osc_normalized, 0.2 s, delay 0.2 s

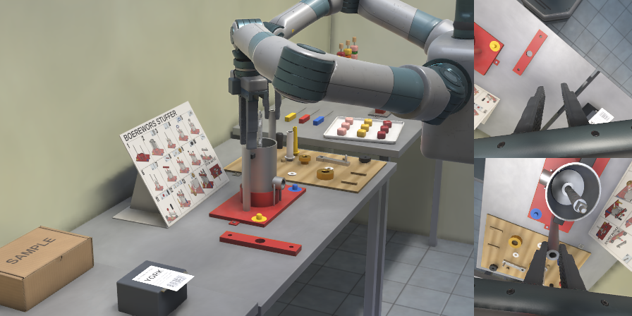R 623 -111 253, 7 -25 -97, 97 23 1, 21. L 483 369 322, 0 0 -100, -71 70 0, 32. Camera -261 1982 884, 41 -85 -32, -90 -43 0

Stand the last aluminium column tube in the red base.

[0.003, -0.004, -0.104, 0.000, 0.000, 0.000, 1.00, 0.000, 0.000, 0.000, 0.000, 0.000, 0.000, 0.50]
